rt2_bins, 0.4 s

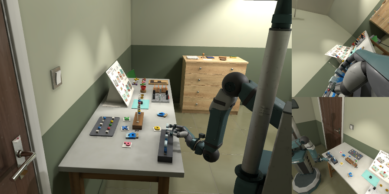R 106 591 88, -49 86 14, 87 49 7, 25, tips 16 19 124, 15 73 125, 7 45 63. Base. Camera -766 93 635, 75 56 -35, 60 -80 2

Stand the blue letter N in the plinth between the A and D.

0 129 128 118 128 128 128 228 128 128 128 128 127 128 128 128 128 128 128 128
